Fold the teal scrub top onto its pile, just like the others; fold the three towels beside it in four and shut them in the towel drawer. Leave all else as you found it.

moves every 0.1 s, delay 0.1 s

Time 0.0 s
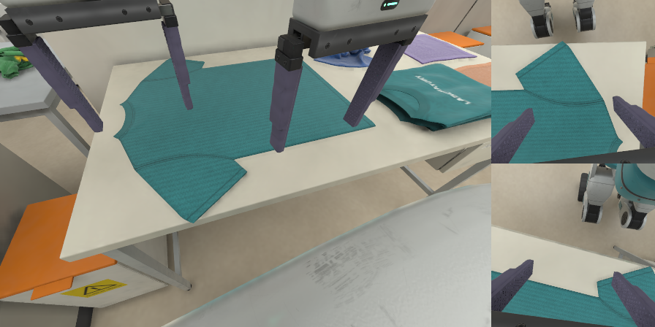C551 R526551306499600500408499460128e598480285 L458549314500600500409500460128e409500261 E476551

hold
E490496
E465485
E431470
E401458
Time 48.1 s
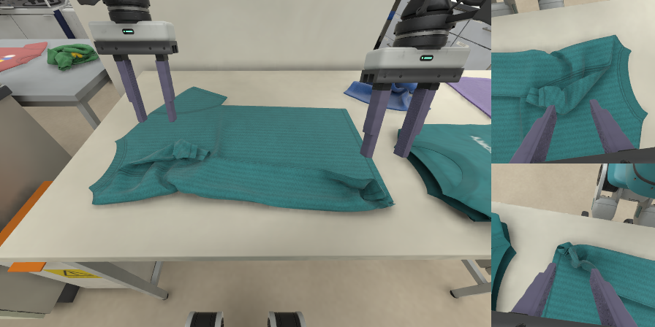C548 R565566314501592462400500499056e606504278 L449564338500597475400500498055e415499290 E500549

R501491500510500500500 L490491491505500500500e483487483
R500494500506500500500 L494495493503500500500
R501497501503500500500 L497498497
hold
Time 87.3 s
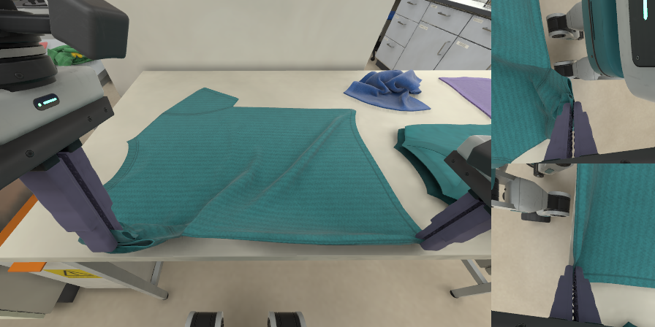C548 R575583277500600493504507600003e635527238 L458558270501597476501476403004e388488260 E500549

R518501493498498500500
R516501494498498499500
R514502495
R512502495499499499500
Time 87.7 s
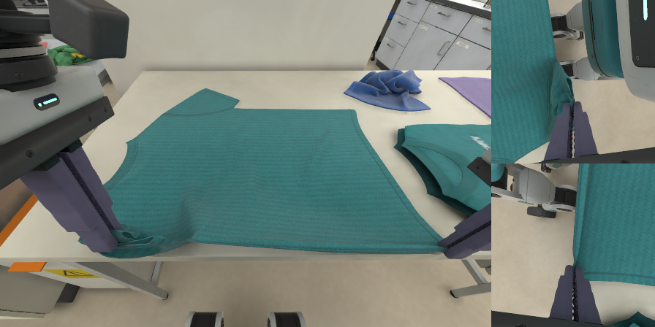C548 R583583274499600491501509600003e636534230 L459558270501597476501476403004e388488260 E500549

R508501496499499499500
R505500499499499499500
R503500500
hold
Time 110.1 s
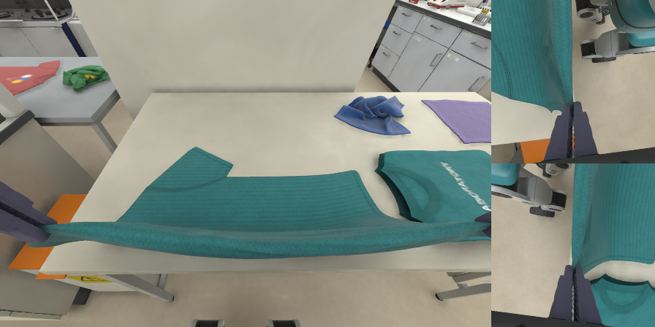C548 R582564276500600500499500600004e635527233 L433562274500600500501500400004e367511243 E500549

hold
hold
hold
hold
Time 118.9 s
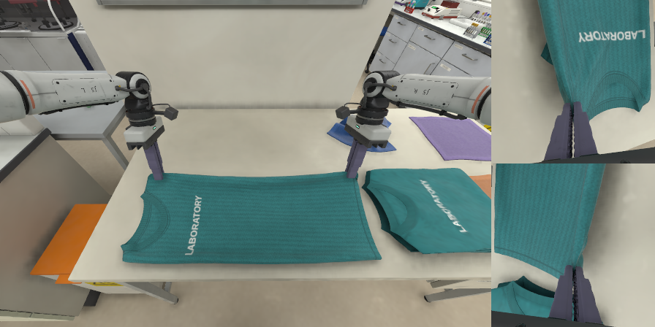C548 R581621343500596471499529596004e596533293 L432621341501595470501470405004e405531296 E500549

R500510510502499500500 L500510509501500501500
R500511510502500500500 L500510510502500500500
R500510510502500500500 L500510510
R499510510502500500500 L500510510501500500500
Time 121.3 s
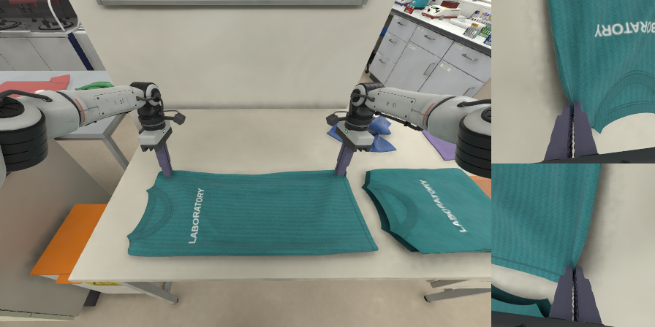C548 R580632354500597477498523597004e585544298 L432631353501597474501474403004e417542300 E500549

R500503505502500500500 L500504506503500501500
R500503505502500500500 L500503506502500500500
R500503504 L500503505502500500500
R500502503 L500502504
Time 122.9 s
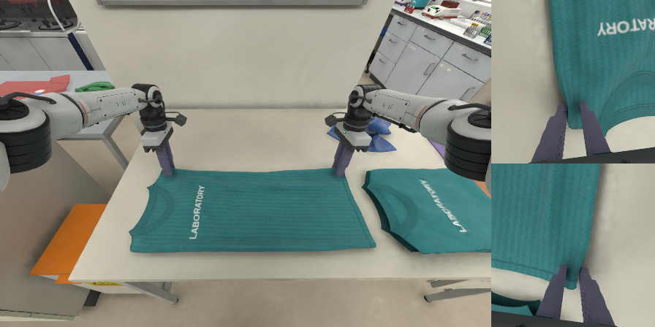C548 R580634357500598480498520598022e583545298 L432633356500598479502479402022e417543300 E500549

hold
hold
hold
R500500502501500500500 L500500502
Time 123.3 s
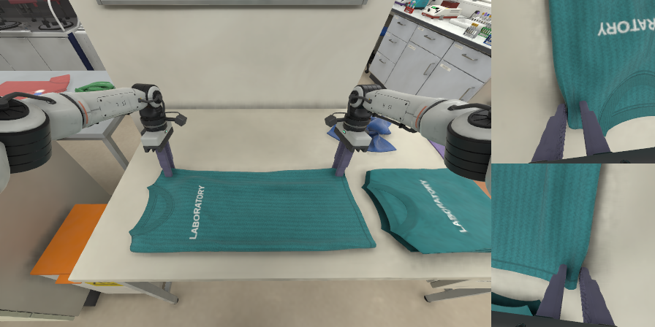C548 R580634357500598480498520598022e583545298 L432633356500598479502479402022e417543300 E500549

R500500505502500500500 L500500505501500500500
R500500508503500500500 L500501507503500500500
R500500510504500500500 L500501509504500500500
R500500511505500500500 L500500512504500500500
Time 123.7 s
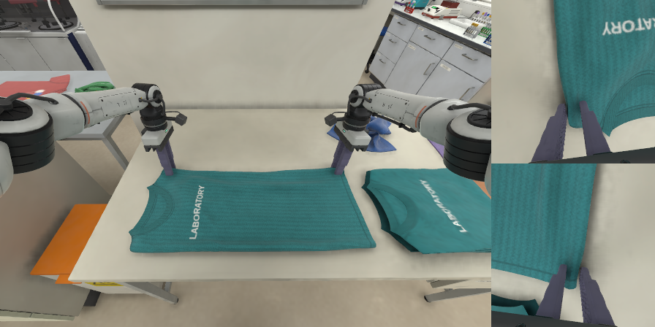C548 R580634360500599484498516599022e583545299 L432633359500599483502483402022e418543300 E500549

R500501512505500500500 L500500513505500500500
R500501512505500500500 L500501512505500500500
R499501510504500500500 L499501510505500500500
R499500508504500500500 L500501507504500500500
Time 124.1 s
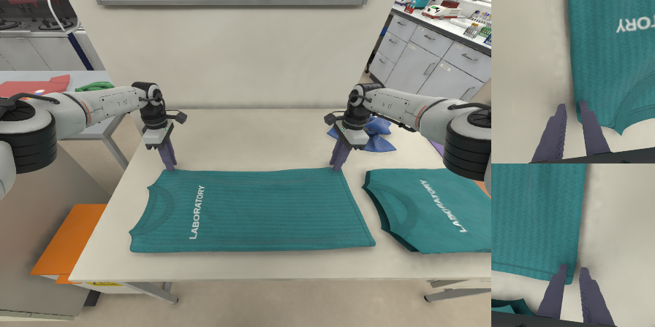C548 R580634364500600491498509600022e583545298 L432634363500599489502489401022e419543301 E500549

R499500505504500500500 L500499505504500500500
R500496501503499500500 L501496502503502500500
R498491497502496500500 L502491500503504500500
R496484494502494501500e518479495 L504485498503506500500
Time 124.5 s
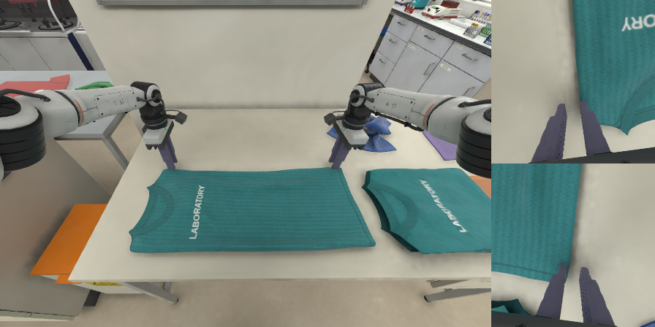C548 R580633366500600495497505600022e586543298 L432633365500600494500494400022e416541300 E500549

R494480492502492501500 L505480496502508500500
R493476490502491500500 L507476496502509500500e490477495
R493475490501490500500 L507476496502509499500
R493476490501491501500 L507477496501509499500
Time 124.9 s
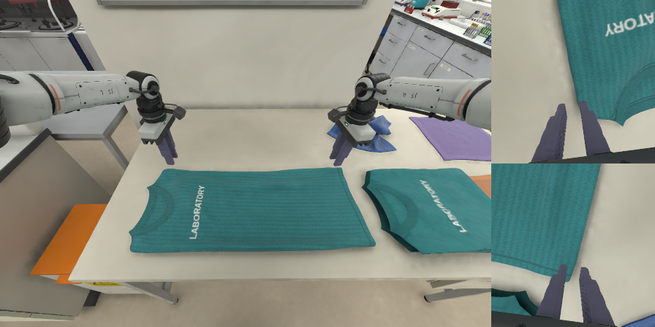C548 R577622362500600499482501598022e596532293 L435622363500600499486499401022e410531298 E500549

R494479491501492501500 L506479496501509500500
R495484494500494500500 L505484497501506500500
R497490496500496500500 L503490498500504500500
R498496498 L501496499
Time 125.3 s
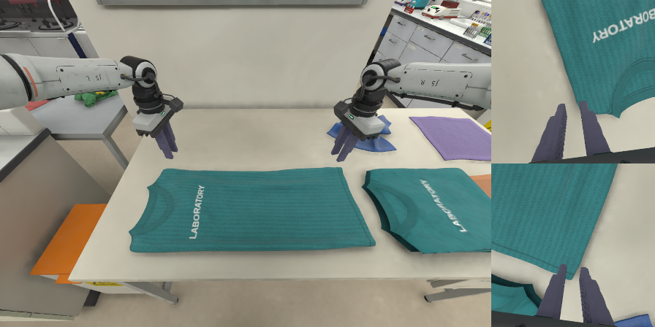C548 R575616359500600500474500596022e599527291 L437615362500600500477500403022e408526297 E500549

hold
hold
hold
B500500498
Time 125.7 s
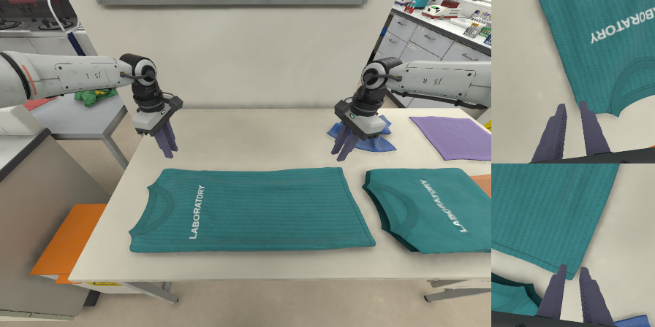C548 R574615358500600500473500596022e600527291 L437615362500600500475500403022e408526296 E500549

B500500489
B500500472
R502500500 L501500501 B500500455
L502500501 B500500443
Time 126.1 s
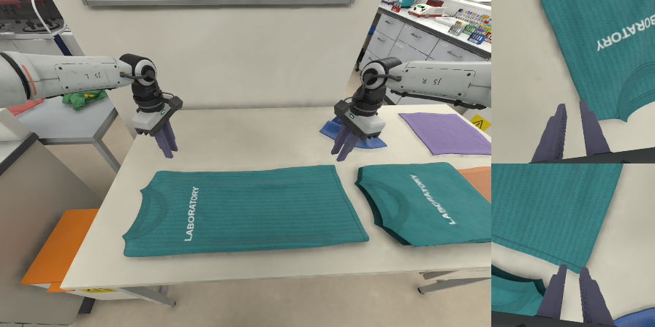C548 R574615358500600500473500596022e599527292 L437615362500600500476500403022e406526295 E500549

R502500499 L502500500 B500500438
B500500439
B500500446
B500500459
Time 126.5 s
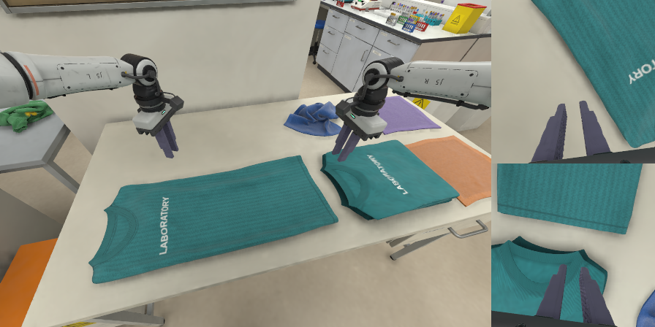C548 R575615358500600500473500596022e598527292 L438615362500600499476499403022e406526295 E500549

L499500500 B500500476
R498499501
R497500501 L498500500
L498500500
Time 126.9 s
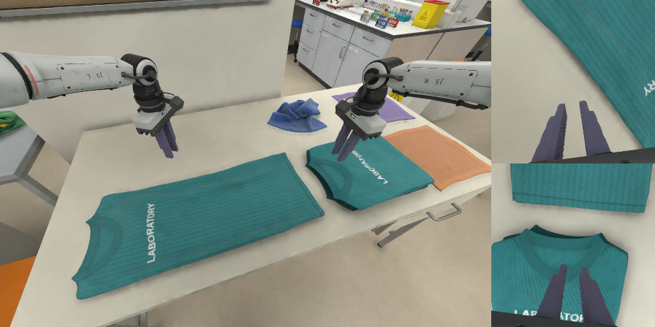C548 R574615359499600500473500596022e600527291 L437615362500600499476499403022e408526297 E500549

hold
hold
hold
hold
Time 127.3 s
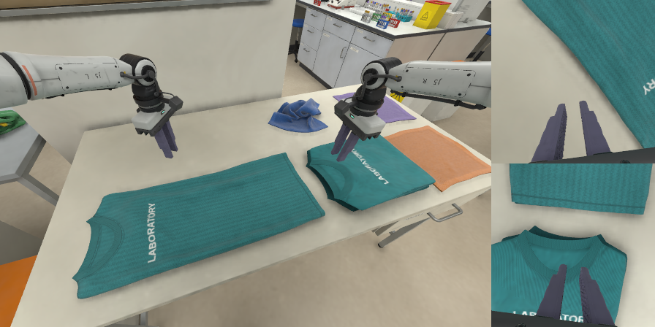C548 R574615358500600500473500596022e600527291 L437615362500600500476500403022e408526297 E500549

R499500499500499500540 L500500499500501500540
R497499497500498500540 L501500499500502500540
R494498494500496500540 L501499498500503500540
R491498491500494500540 L502499496500505500540
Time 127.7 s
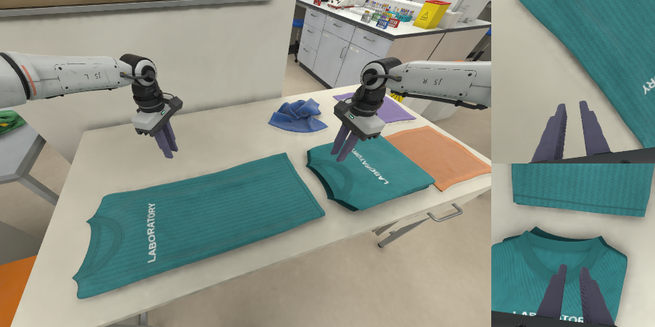C548 R573615358500600500471500596022e600526290 L437615362500600500474500404022e407526296 E500549

R489497488500492500540 L502498495500507500540
R486497486500490500521 L503498495500508500527
R484497484500489500500 L503499494500509500500
R481496482500488500500 L503499493500510500500
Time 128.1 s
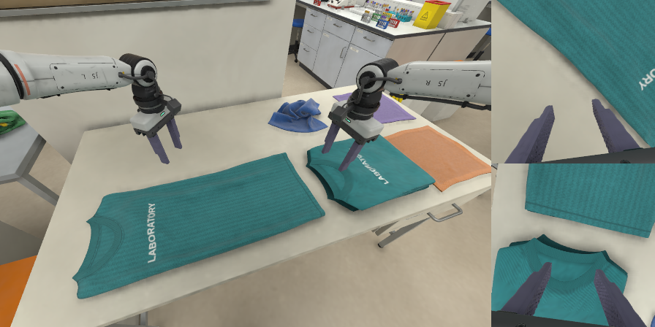C548 R568614352500600501458499591070e602524289 L438614359500600500463500407062e406525296 E500549

R478496480499486500500 L504499493500511500500
R476497479499485500500 L505499493500511500500
R474498477500485500500 L506500492500512500500
R473498476500484500500 L506500492500513500500
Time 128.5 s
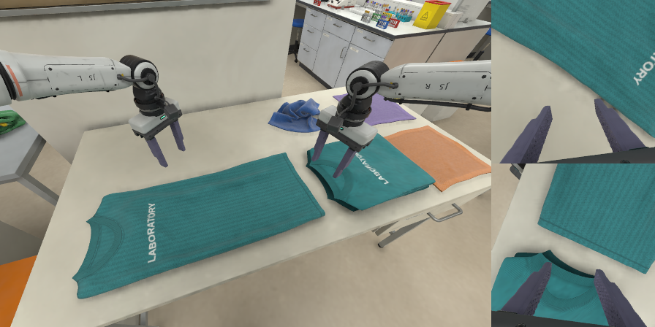C548 R557612342500600500438500578070e603522287 L441614356500600500446500416070e404524294 E500549

R471498475499483500500 L507500492500513500500
R468499475499482500500e492493504 L508501493500512500500
R467501475500482500500e490493505 L508502493500512500500
R466502474500482500500e489496506 L509503494500513500500
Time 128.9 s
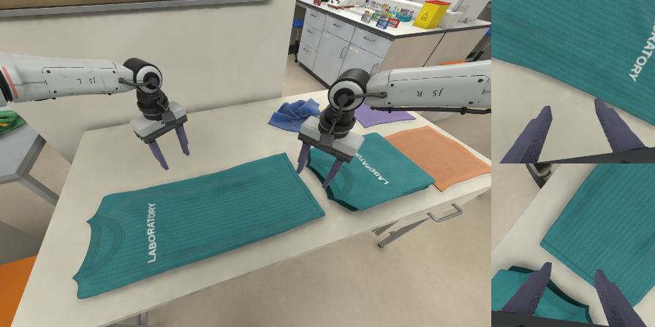C548 R543612331501600501419500559070e600519289 L444614352500600500431500428070e403524294 E500549

R464503474499482501500e485500509 L510503494500512499500
R463504474499482501500e480499511 L511504495500511499500
R462506474500483500500 L510506495500511500500
R461507475500483500500 L511507496500510500500
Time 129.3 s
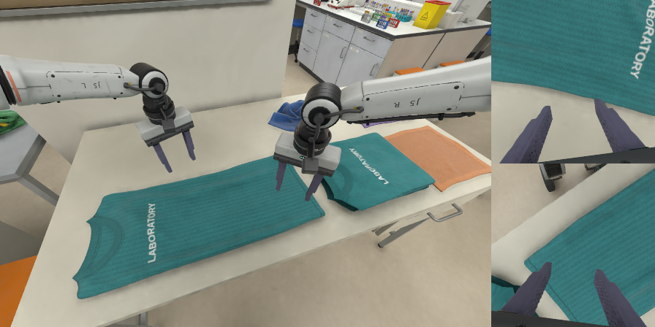C548 R529613321500600500407500538070e594519292 L448616350500600500420501439070e403524294 E500549

R461508476499483500500 L511507497500509500500
R461508477500483501500 L512508497500509500500
R461509478500483501500 L512508498500509500500
R463510478500484500500 L512507499500508500500
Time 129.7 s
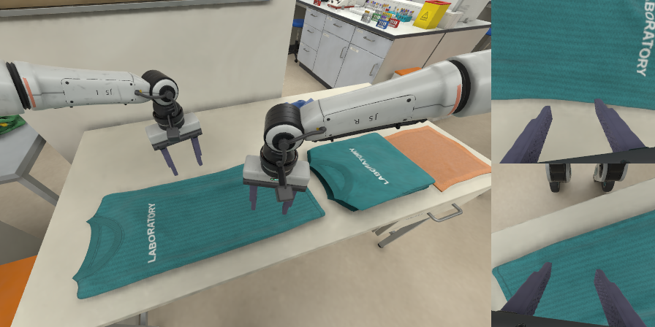C548 R512617311500600500401500513070e582520298 L453619349500600500413500452070e406526296 E500549

R464510480500485500500 L512508499500507500500
R465510481500486501500e467506506 L511508499500506500500
R468509483500487501500e468505504 L510507500500505500500
R471509485500488500500 L510507500500505500500
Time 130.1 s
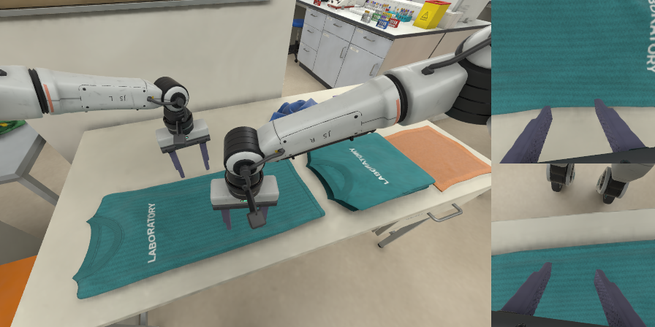C548 R496621302500600500401500490070e567523301 L458622349500600500408500461070e409528297 E500549

R473508487500490500500 L509507500500505500500
R476508488500491501500 L507506500500504500500
R481507490500492501500 L506505501500503500500
R485505492500494500500 L505504501500502500500
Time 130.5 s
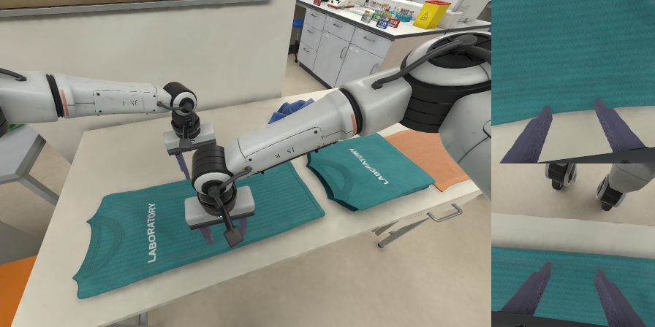C548 R485625296500600500403500475070e555526302 L461625349500600500406500467070e412530299 E500549

R489503495500496500500 L504503500
R493502497500497501500 L503502500500501500500
R497501498
hold
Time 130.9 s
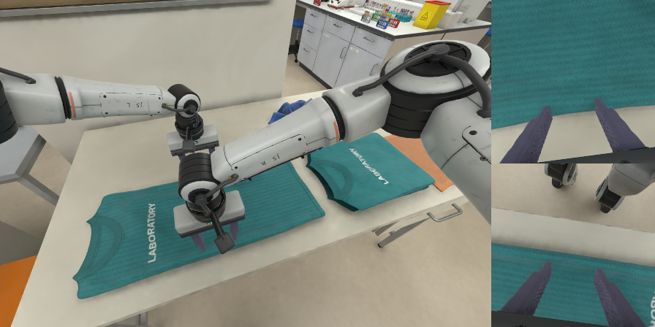C548 R481626294500600500405500469070e550528302 L463626349500600500405500469070e414531299 E500549

hold
hold
R500501501 L500501500
R500503500 L500503500
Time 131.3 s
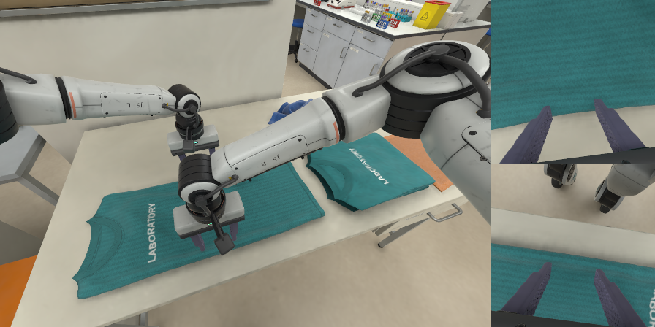C548 R481626294500600500405500469070e549528302 L463626349500600500405500469070e414531299 E500549

R500505500 L500505500
R500507500 L500506500
R500508500 L500508500
R500509499 L499510500
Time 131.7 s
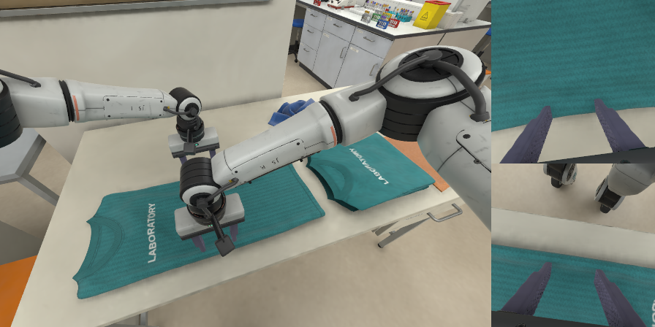C548 R481629294500600500405500469070e549530302 L463629349500600500405500469070e415533300 E500549

R500510499 L499510500
R501511500 L500510500
R501510500 L501510500
R500510500 L500510500e502502500
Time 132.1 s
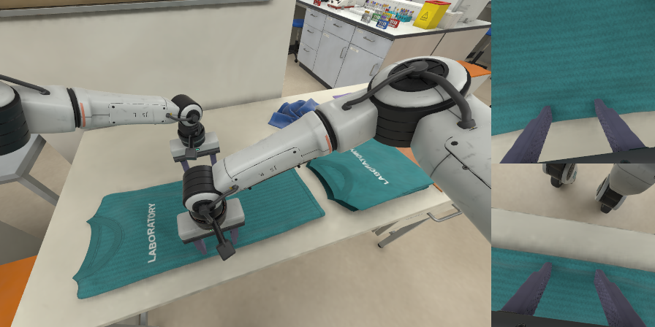C548 R481633294500600500405500469070e548532302 L463633349500600500405500469070e415535300 E500549

R500509500 L500509499
R500507500 L500507500
R500505500 L500506500
R500504500 L500504500
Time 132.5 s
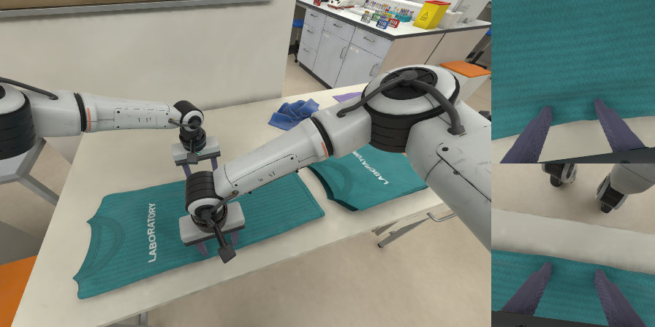C548 R481636294500600500405500469070e548535302 L463636349500600500405500469070e416536300 E500549

R500504500
hold
hold
R500504500499500500490 L500504500500500500490
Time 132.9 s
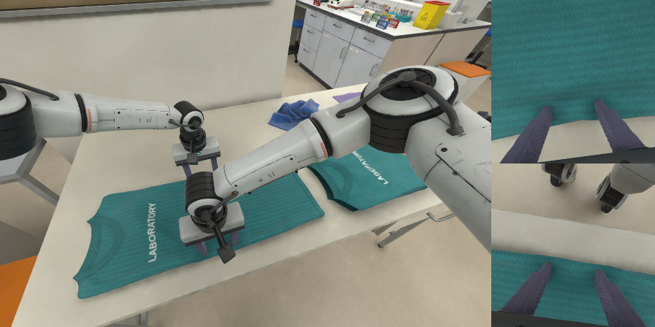C548 R481637294500600500405500469070e547535303 L463637349500600500405500469069e416536301 E500549

R500504500499500500490 L500504500500500500490
R500504500500500500490 L500504500500500500490
hold
hold
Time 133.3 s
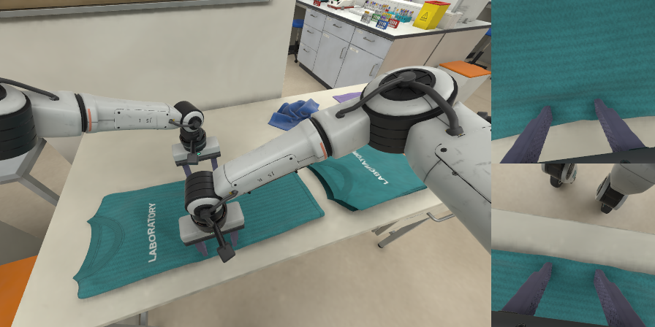C548 R481637294500600500405500469061e547535303 L463637349500600500405500469064e416536301 E500549

R501504500500500500493 L499504499499500500494
hold
hold
R501504500500500499504
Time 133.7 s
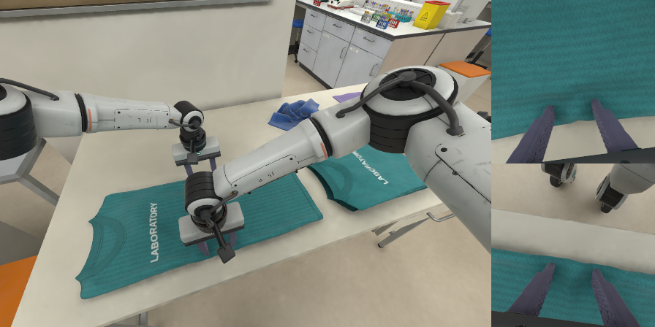C548 R481637294500600500405500469054e547535302 L463637349500600500405500469055e416536301 E500549

hold
hold
hold
hold
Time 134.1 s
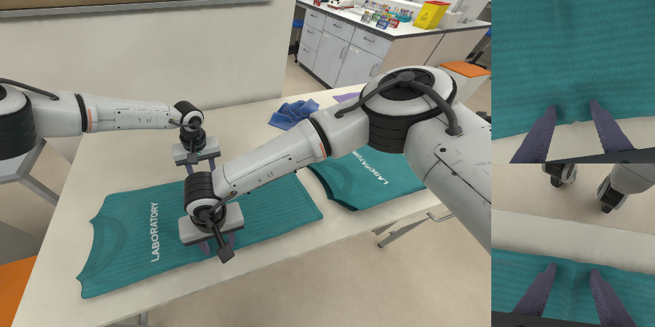C548 R481637294500600500405500469054e547535302 L463637349500600500405500469054e416536301 E500549

hold
hold
hold
R501504501500500500490 L500504500500500500490
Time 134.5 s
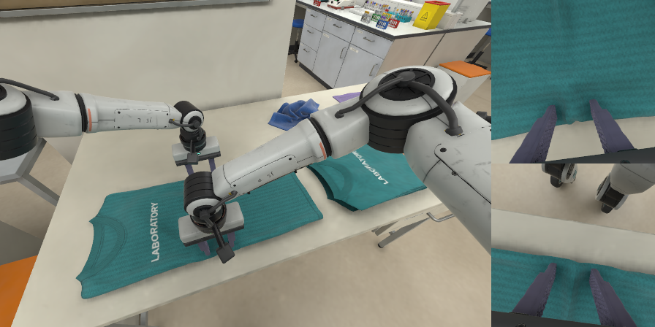C548 R481637294500600500405500469054e547535302 L463637349500600500405500469054e416536301 E500549

R501504501500500500490 L500504500500500500490
R501504500500500500490 L500504499500500500490
hold
R501504500500500500494
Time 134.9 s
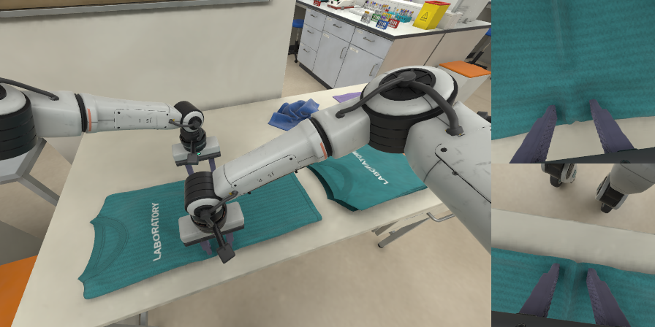C548 R481637294500600500405500469045e547535302 L463637349500600501405500469047e416536301 E500549

L499504500499500500493
hold
hold
hold
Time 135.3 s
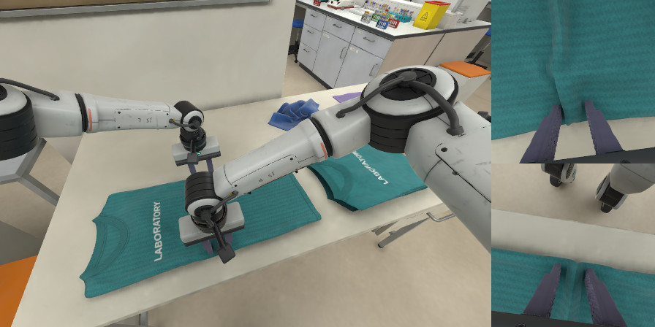C548 R481637294500600500405500469039e547535302 L463637349500600500405500469039e416536301 E500549

hold
hold
R501504500499500499490 L499504499500500500490
R501504500499500499490 L499504499500500500490
